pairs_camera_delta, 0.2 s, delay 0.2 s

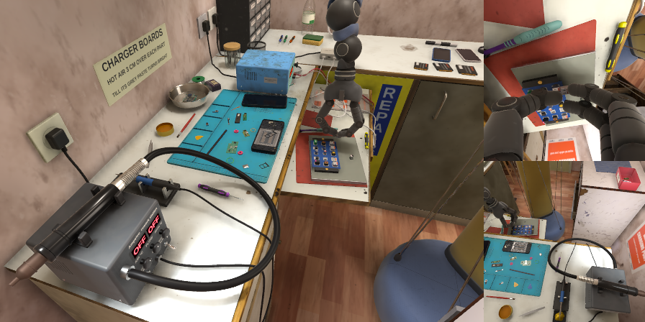R 315 -84 934, 3 92 39, 92 13 -37, 3, tips 0 -15 159, 15 14 161, -15 8 159. Base. Camera 1382, -4 -75 -66

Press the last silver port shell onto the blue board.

position x=-27 y=+55 z=-54 rotation rx=-0.1 ry=-1.3 rz=-1.4 grip=-3 thumb thumb_x=+0 thumb_y=+3 thumb_z=-2 index index_x=+0 index_y=-4 index_z=-1 middle middle_x=+0 middle_y=+0 middle_z=+0 | base forward=+0 left=+0 turn_left=-0.1
